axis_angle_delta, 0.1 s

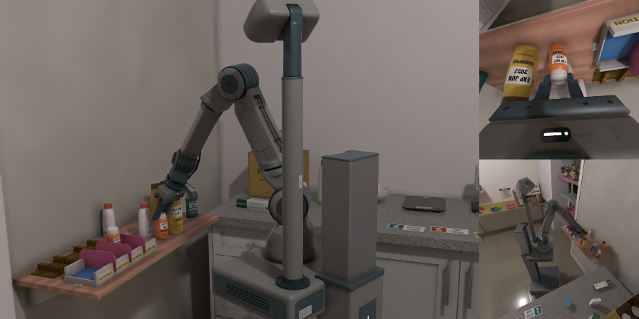R 540 123 1023, 48 13 -87, -27 96 0, 32. Base. Camera -866 1088 1501, 71 -68 -17, -69 -72 -2

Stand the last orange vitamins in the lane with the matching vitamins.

position: -0.4 0.7 2.5; rotation: 0.35 -0.94 -0.05 0.1; gripper: 2.4
base: 0.0 0.0 0.0
